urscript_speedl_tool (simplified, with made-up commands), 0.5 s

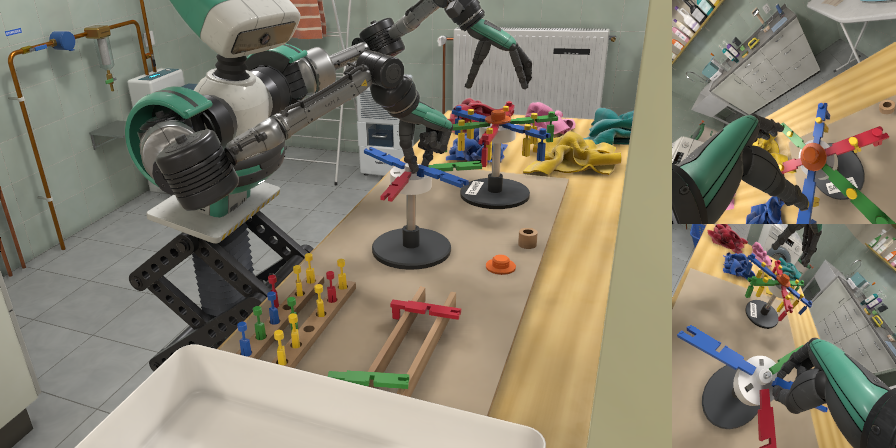R 127 437 1117, -3 100 3, 83 1 56, 5, tips 15 32 124, 17 58 126, 6 45 62, -10 43 56, -22 42 51. L 324 374 1402, 0 100 -1, -97 0 25, 96, tips 15 12 123, 21 -106 124, 4 -106 125, -13 -107 122, -28 -104 102. Base. Camera 640, -3 44 90, 100 7 0

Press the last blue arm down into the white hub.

right: speedl(in_tool([0.000, -0.017, -0.040, 0.10, -0.01, 0.01]), a=5)
right: rq_move(226)
right: set_thumb([0.000, -0.008, 0.000])
right: set_index([-0.002, 0.014, 0.001])
right: set_middle([0.000, -0.002, 0.014])
right: set_ring([0.001, -0.003, 0.007])
right: set_little([0.001, -0.004, 0.006])
left: speedl(in_tool([0.000, 0.000, 0.000, 0.00, 0.00, 0.00]), a=5)
left: rq_move(0)
left: set_thumb([0.000, 0.000, 0.000])
left: set_index([0.000, 0.000, 0.000])
left: set_middle([0.000, 0.000, 0.000])
left: set_ring([0.000, 0.000, 0.000])
left: set_little([0.000, 0.000, 0.000])
set_base([0.000, 0.000, 0.000])
